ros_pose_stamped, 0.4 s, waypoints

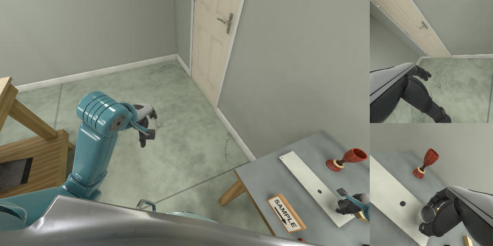R 279 -561 62, 0 0 -100, 55 -84 0, 43, tips 15 17 124, 24 75 125, 7 74 125. L 368 180 268, 0 0 -100, -100 0 0, 96, tips 15 12 123, 21 -106 124, 4 -106 125. Base. Camera 107 12 675, 60 10 -80, 16 -99 0
right_pose: {position: {x: 0.2787, y: -0.5612, z: 0.0616}, orientation: {x: -0.958, y: -0.287, z: 0.000, w: 0.001}}
right_gripper: {position: 0.0431}
right_thumb: {thumb_x: 0.0153, thumb_y: 0.0166, thumb_z: 0.1241}
right_index: {index_x: 0.0237, index_y: 0.0752, index_z: 0.1251}
right_middle: {middle_x: 0.0066, middle_y: 0.0741, middle_z: 0.1252}
left_pose: {position: {x: 0.3681, y: 0.1800, z: 0.2677}, orientation: {x: 0.707, y: -0.707, z: 0.000, w: 0.000}}
left_gripper: {position: 0.0960}
left_thumb: {thumb_x: 0.0151, thumb_y: 0.0120, thumb_z: 0.1231}
left_index: {index_x: 0.0212, index_y: -0.1057, index_z: 0.1242}
left_middle: {middle_x: 0.0041, middle_y: -0.1062, middle_z: 0.1253}
base: {forward: 0.0000, left: 0.0000, turn_left: 0.000}

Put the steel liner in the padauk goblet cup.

right_pose: {position: {x: 0.2945, y: -0.5662, z: 0.1031}, orientation: {x: -0.957, y: -0.291, z: 0.001, w: -0.002}}
right_gripper: {position: 0.0281}
right_thumb: {thumb_x: 0.0155, thumb_y: 0.0337, thumb_z: 0.1213}
right_index: {index_x: 0.0235, index_y: 0.0662, index_z: 0.1242}
right_middle: {middle_x: 0.0061, middle_y: 0.0650, middle_z: 0.1233}
base: {forward: -0.0001, left: 0.0000, turn_left: 0.000}
